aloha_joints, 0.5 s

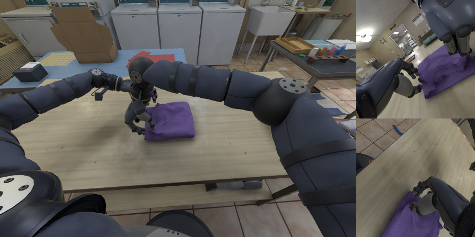R joints 97 -19 -91 70 104 -75 -25, 376 227 916, 14 -33 -93, -37 86 -36, 23, tips 15 28 124, 24 65 126, 6 66 125, -10 40 66, -22 39 59. L joints 62 75 -68 93 147 -52 -77, 526 288 914, 19 -46 -86, -34 79 -50, 23, tips 15 -27 124, 24 -66 125, 6 -65 125, -10 -40 66, -22 -39 59. Torso joints 599. Base. Head 18 48. Camera 125 25 1309, 64 21 -74, 31 -95 0
[1.085, 1.307, -1.187, 1.624, 2.567, -0.900, -1.340, 0.24, 0.015, -0.027, 0.124, 0.024, -0.066, 0.125, 0.006, -0.065, 0.125, -0.010, -0.040, 0.066, -0.022, -0.039, 0.059, 1.692, -0.324, -1.585, 1.227, 1.812, -1.311, -0.442, 0.24, 0.015, 0.028, 0.124, 0.024, 0.065, 0.126, 0.006, 0.066, 0.125, -0.010, 0.040, 0.066, -0.022, 0.039, 0.059, 0.599, 0.000, 0.000, 0.000, 0.316, 0.837]

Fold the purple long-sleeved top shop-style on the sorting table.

[1.161, 1.328, -1.216, 1.653, 2.496, -0.923, -1.250, 0.24, 0.015, -0.027, 0.124, 0.023, -0.066, 0.125, 0.006, -0.066, 0.125, -0.010, -0.040, 0.066, -0.021, -0.040, 0.059, 1.695, -0.272, -1.544, 1.277, 1.820, -1.296, -0.442, 0.24, 0.015, 0.028, 0.125, 0.023, 0.065, 0.126, 0.006, 0.066, 0.125, -0.010, 0.040, 0.066, -0.021, 0.039, 0.059, 0.599, 0.000, 0.000, 0.000, 0.314, 0.837]
